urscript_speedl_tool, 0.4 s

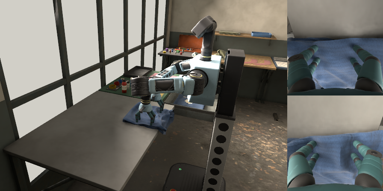R 103 750 1455, 0 100 0, 93 0 -38, 88, tips 19 -53 131, 19 51 131, -19 51 131, -19 -52 131. L 30 748 1274, 0 100 0, -93 0 38, 84, tips 19 51 131, 19 -49 131, -19 -49 131, -19 49 131. Base. Camera 1512, 1 40 91, 100 -3 0

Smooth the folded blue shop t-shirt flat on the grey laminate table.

speedl(in_tool([-0.001, 0.022, 0.001, 0.00, 0.00, 0.05]), a=5) # right
rq_move(56) # right
set_thumb([0.000, 0.000, 0.000]) # right
set_index([0.000, 0.000, 0.000]) # right
set_middle([0.000, 0.000, 0.000]) # right
set_ring([0.000, 0.000, 0.000]) # right
speedl(in_tool([0.000, -0.011, 0.001, 0.00, 0.00, 0.05]), a=5) # left
rq_move(64) # left
set_thumb([0.000, 0.000, 0.000]) # left
set_index([0.000, 0.000, 0.000]) # left
set_middle([0.000, 0.000, 0.000]) # left
set_ring([0.000, 0.000, 0.000]) # left
set_base([0.000, 0.000, 0.000])
